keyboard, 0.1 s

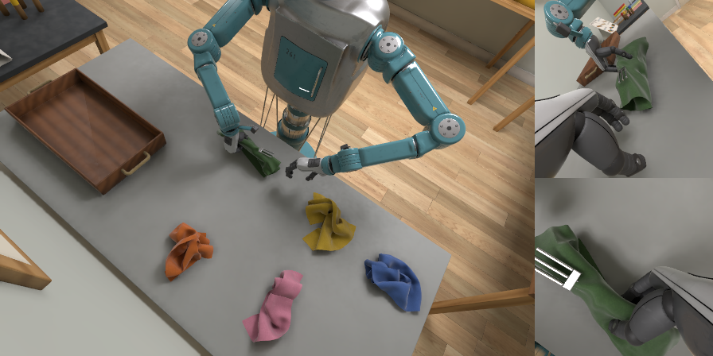R 18 924 657, 45 65 61, -39 76 -52, 8, tips 16 33 123, 21 58 125, 4 55 126. L 230 916 515, -9 100 2, 97 9 -20, 49, tips 15 -15 125, 21 -79 125, 4 -79 125. Base. Camera 1792, 10 87 48, 99 -12 0

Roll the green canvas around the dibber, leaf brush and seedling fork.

R> a5 r4 s6 k2 j2 x8 L> x1
